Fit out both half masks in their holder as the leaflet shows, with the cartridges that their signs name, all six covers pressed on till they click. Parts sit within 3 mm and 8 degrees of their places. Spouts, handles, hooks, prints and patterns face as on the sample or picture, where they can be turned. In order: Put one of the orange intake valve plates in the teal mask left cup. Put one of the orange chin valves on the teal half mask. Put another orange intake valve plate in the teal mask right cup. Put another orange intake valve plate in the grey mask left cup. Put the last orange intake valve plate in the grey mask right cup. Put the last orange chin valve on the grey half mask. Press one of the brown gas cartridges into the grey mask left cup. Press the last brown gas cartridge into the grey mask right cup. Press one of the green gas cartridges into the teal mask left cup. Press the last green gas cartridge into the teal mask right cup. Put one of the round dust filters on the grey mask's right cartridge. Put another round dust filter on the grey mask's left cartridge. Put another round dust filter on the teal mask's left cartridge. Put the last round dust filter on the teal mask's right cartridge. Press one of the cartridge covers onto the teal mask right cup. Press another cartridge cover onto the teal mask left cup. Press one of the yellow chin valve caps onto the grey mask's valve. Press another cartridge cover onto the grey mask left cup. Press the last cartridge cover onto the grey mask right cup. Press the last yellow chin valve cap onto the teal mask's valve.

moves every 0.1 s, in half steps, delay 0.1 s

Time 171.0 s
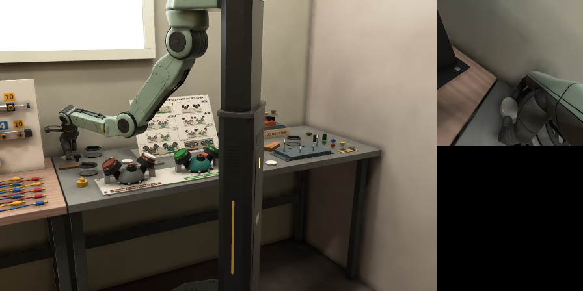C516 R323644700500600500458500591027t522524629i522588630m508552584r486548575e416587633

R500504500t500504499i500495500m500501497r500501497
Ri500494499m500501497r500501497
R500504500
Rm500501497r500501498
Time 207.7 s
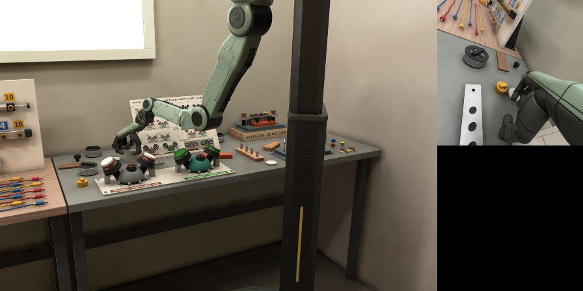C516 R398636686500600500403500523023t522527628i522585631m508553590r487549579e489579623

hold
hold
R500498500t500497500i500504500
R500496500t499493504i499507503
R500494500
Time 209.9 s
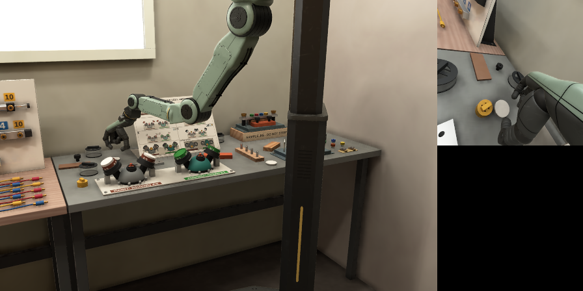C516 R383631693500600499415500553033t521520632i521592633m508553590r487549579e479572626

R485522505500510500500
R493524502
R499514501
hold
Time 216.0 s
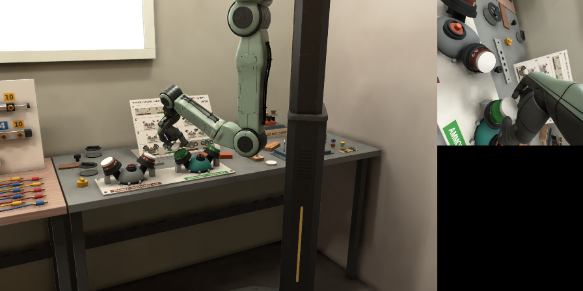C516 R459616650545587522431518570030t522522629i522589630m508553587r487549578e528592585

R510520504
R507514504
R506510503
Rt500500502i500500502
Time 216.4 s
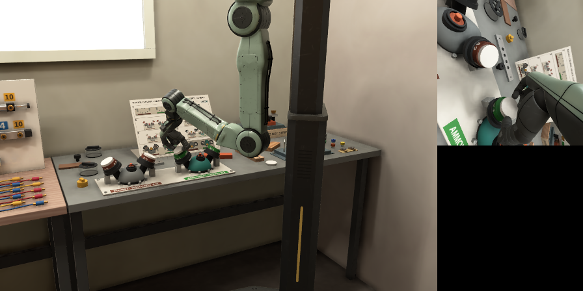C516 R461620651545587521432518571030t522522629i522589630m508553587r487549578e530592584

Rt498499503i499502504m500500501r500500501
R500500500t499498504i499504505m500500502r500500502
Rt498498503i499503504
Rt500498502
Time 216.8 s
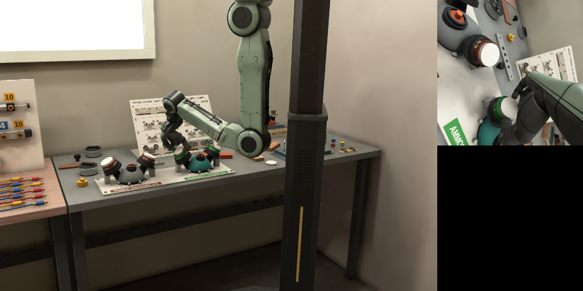C516 R461621651545587521432518571032t520521632i521592634m508553588r487549579e531592584

hold
hold
hold
R499498499
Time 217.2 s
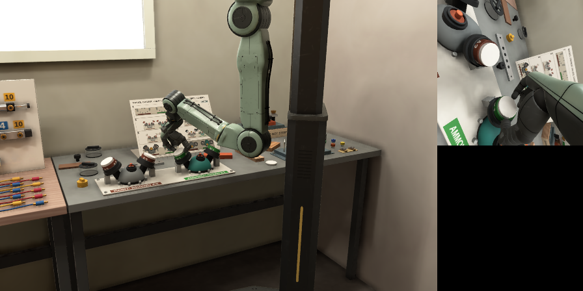C516 R461621651545587521432518571035t520519634i521593636m508553589r487549580e531592584

R497496500
R496492499
R493486496
R491482495
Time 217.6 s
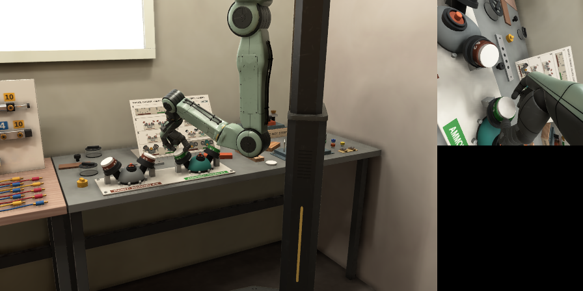C516 R461620651545587521432518571035t520519634i521593636m508553589r487549580e530592584

R488480495
R493484496
R499494499
hold
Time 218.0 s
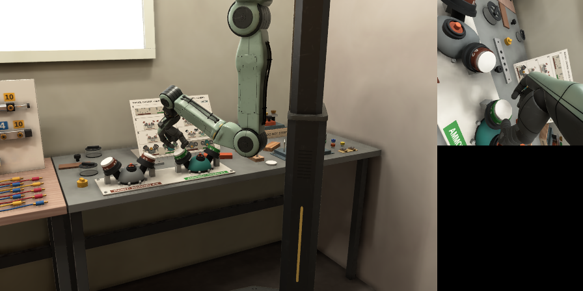C516 R459616650545587521432518571035t520519634i521593636m508553589r487549580e528592585

hold
R494488500t500501498i500499498
R490476505t500501499i500499500r500500499
R493468523501504501500t500501498i500499498r500499500
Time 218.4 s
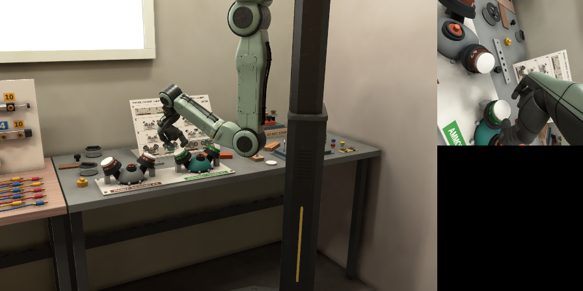C516 R458614650545587521432518571034t521520633i521592635m508553589r487549580e527592586

R500464543503508503500i500500499r500500501
R515470561506514505500r500500501
R531480573510522509500
R539490570511528512500
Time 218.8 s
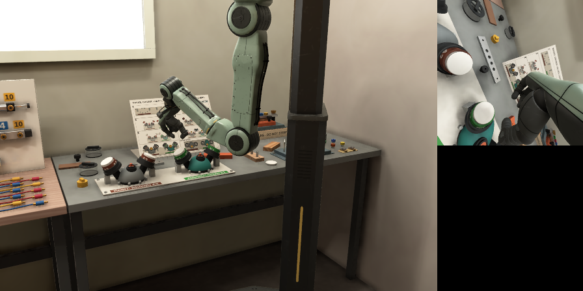C516 R460608661544588520437514577033t520521632i521592634m508553589r487548580e521592589

R542494559512530513500
R541498547513532512500
R540500539513532512500
R542500534513532512500
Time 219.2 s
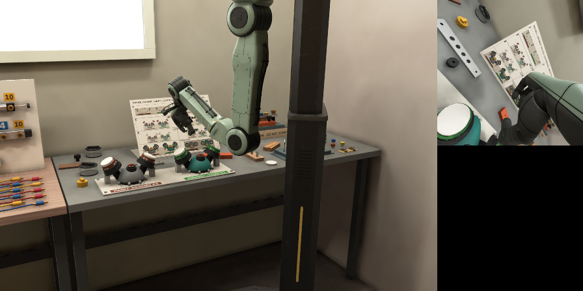C516 R468607672540590518454503589033t520521632i521592634m508553589r487548580e522592589

R544500529511532512500
R548500524511532512500
R549500523511532512500
R551500518511532512500
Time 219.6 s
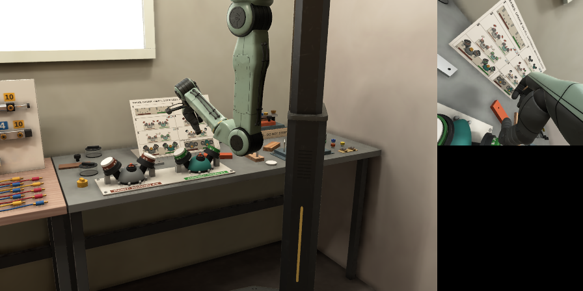C516 R479607679534593515481491598033t520521632i521592634m508553589r487548580e524592588

R550500516509532511500
R552500511508532509500
R553500510508534509500
R553500507508534509500
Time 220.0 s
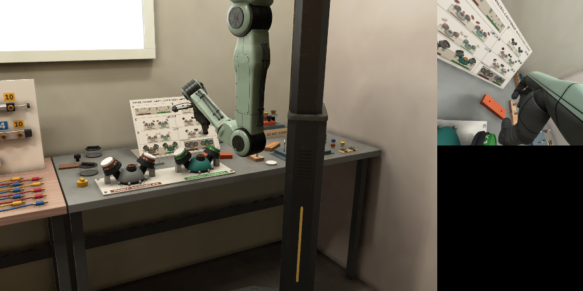C516 R490607683529595513507484598033t520521632i521592634m508553589r487548580e526592585

R553500507508534509500
R553502504508534509500
R552502501506532511500
R554502500505532510500
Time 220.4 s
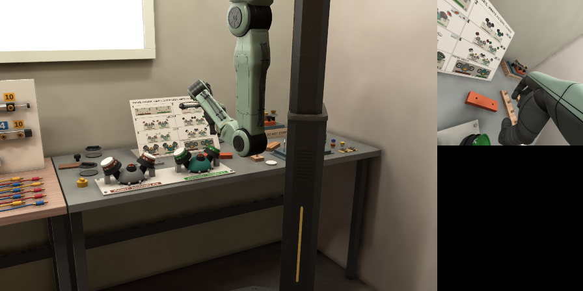C516 R502607684524596511534481592033t520521632i521592634m508553589r487548580e527592584

R554502500503534508500
R554502500503536508500
R554504500503534508500
R552504498503534508500
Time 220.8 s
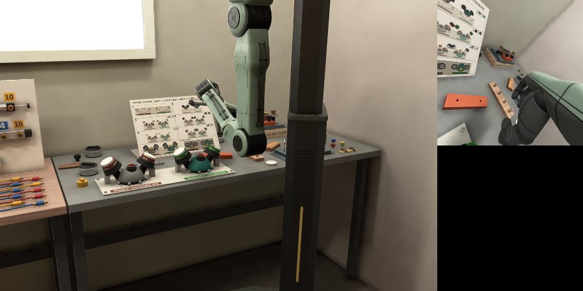C516 R514608684519598509558482579033t520521632i521592634m508553589r487548580e527592583

R552504496503534508500
R552506496503534508500
R552508496502536507500
R552506496502536507500
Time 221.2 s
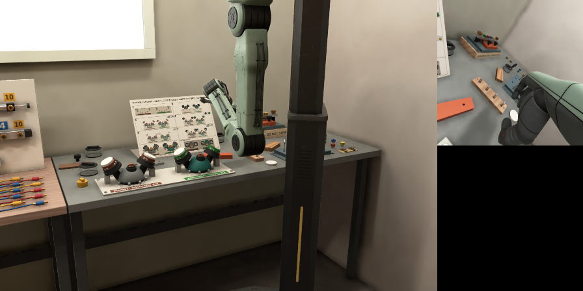C516 R525609683513599507578485561033t520521632i521592634m508553589r487548580e526592584

R552508496502534507500
R552510496499534507500
R552512496499534507500
R553514494500536506500
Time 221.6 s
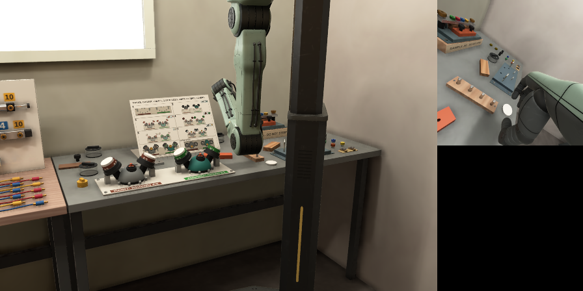C516 R537611682508600504592491537033t520521632i521592634m508553589r487548580e525592587

R552516493499536504500
R553522494497534506500
R556532494497534506500
R561546495497532506500
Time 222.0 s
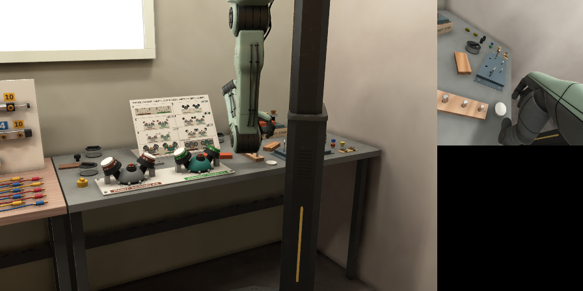C516 R549616680503600501599497511033t520521632i521592634m508553589r487548580e524592591

R559558494499528504500
R544566493499520501500
R527566494500512500500
R513554498500506500500
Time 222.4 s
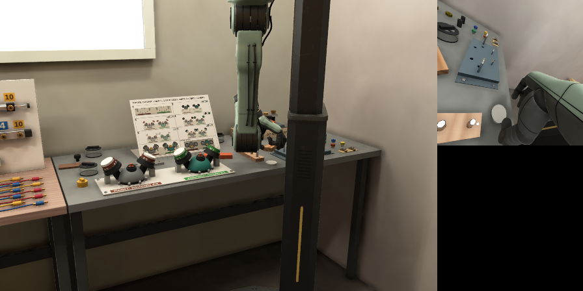C516 R560630679500600500600500492033t520521632i521592634m508553589r487548580e525592594

R504536498
R500516500
hold
hold
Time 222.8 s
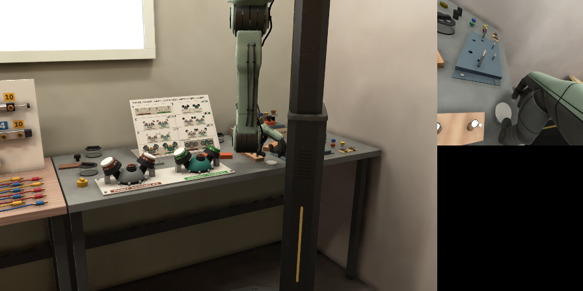C516 R561636679500600500600500490033t520521632i521592634m508553589r487548580e525592593

R500512500
R500524500
R500528500
R500528500
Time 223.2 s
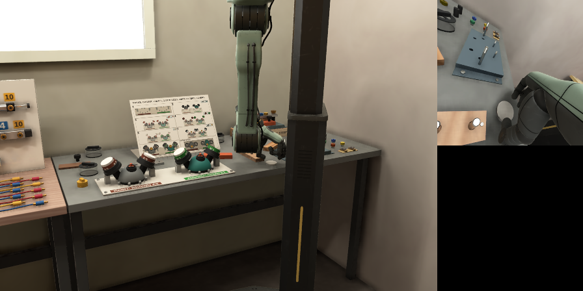C516 R561640679500600500600500490033t520521632i521592634m508553589r487548580e525592592

R499524499501500499500
R500516500
R500508500
hold
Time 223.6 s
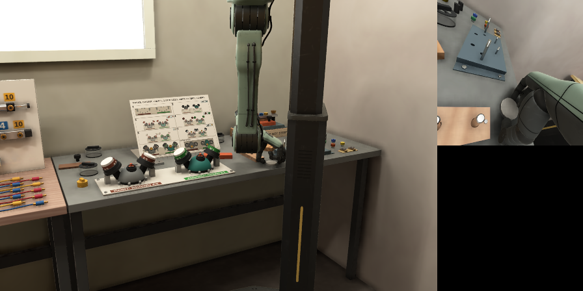C516 R561644678501600500600499490033t520521632i521592634m508553589r487548580e525592591

hold
Rt501501497i501498497
Rt501505496i501495496
R500500500t501505497i501495497
Rt501504499i501496499
Rt500500501i500499500
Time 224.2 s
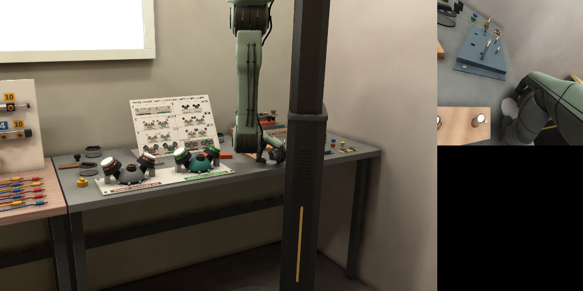C516 R561644679500600500600500490027t521525629i522588630m508553589r487548580e525592591

Rt500499502i500498500r500500499
Rt500501501i501496499m500500497r500500497
Rm500499496r500500496
Rt501505498i501495499r500500496
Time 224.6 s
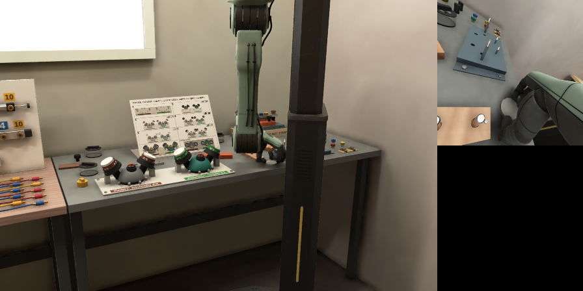C516 R561644679500600500600500490027t522524630i522587631m508553589r487548580e525592591

Rm500500496r500500496
Ri500495499m500500496r500500497
R500502500t500505498m500500496r500500497
Rt500505499i500495499m500500496r500501497
